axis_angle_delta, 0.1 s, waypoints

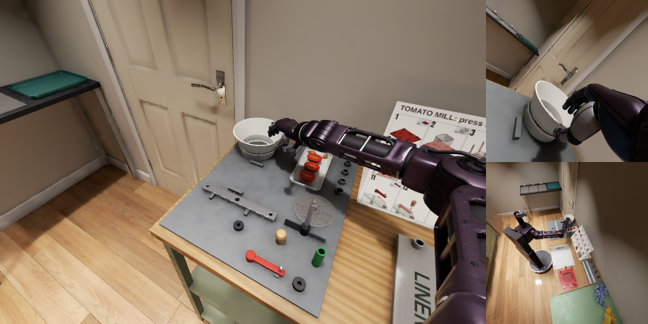R 669 -263 119, 45 12 -88, 85 24 47, 34, tips 13 16 104, 18 63 105, 3 63 105, -10 63 102, -24 65 92. Base. Head -14 41. Camera 133 -23 530, 73 -18 -66, -24 -97 0

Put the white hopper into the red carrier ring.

position: 2.2 0.5 -4.5; rotation: 0.08 0.99 0.10 0.1; gripper: 3.5; index: 0.0 0.0 0.0; middle: -0.1 0.0 0.0; ring: 0.0 0.0 0.0; little: 0.0 0.0 0.0
base: 0.0 0.0 0.0
head: 0.6 -0.1
